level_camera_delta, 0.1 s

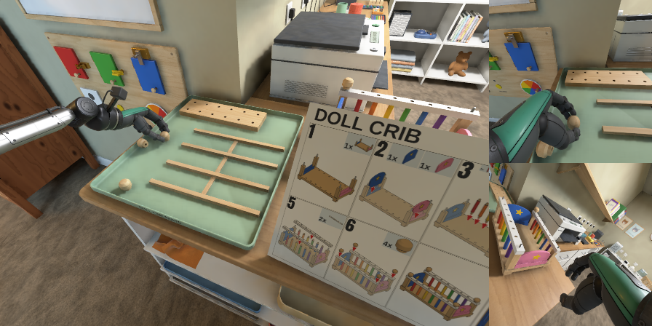R 627 259 288, -7 96 28, -20 -29 94, 34, tips 15 22 124, 24 71 125, 6 71 125, -10 40 66, -21 39 60. L -269 424 554, 55 84 2, 2 2 -100, 22, tips 15 -27 124, 23 -64 125, 7 -64 125, -10 -42 56, -22 -42 51. Base. Head 11 34. Camera 456, -3 71 70, 100 4 0

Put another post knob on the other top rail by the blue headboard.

R500500500500500500499t500500500i500500500r500499500l500500500 L500501499500500498485t501492498i500504499m500504498r499500500l500500500
